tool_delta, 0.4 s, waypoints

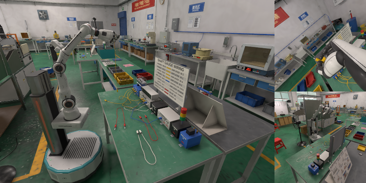R -213 91 1467, 40 37 84, 89 5 -45, 0, tips 25 52 155, 27 78 157, 9 64 89, -15 61 79, -31 59 72. Base. Camera 1554, 0 42 91, 100 0 0

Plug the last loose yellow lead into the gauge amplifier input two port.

R500500500t503514494i502487493m500500500r500500500l501500500
